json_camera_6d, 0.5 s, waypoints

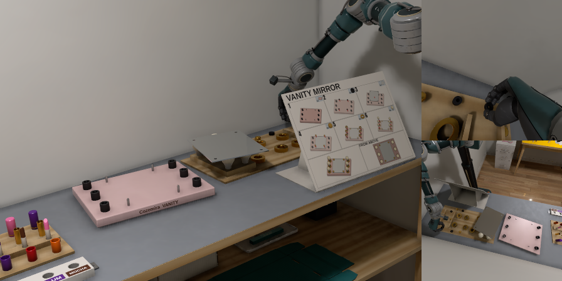R 287 -90 2095, 6 94 32, -30 -29 91, 14, tips 15 30 125, 24 57 126, 6 59 126, -10 40 61, -21 40 55. Base. Camera 677, -7 -94 -32
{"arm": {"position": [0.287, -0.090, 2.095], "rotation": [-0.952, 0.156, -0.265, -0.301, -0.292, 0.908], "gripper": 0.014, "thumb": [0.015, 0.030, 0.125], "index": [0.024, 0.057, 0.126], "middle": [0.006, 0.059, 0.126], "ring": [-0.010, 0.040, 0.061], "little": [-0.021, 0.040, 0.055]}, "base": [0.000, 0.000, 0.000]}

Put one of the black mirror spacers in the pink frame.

{"arm": {"position": [0.283, -0.143, 2.075], "rotation": [-0.951, 0.155, -0.266, -0.301, -0.290, 0.908], "gripper": 0.000, "thumb": [0.016, 0.040, 0.123], "index": [0.023, 0.053, 0.124], "middle": [0.007, 0.054, 0.124], "ring": [-0.010, 0.041, 0.058], "little": [-0.021, 0.041, 0.053]}, "base": [0.000, 0.000, 0.000]}
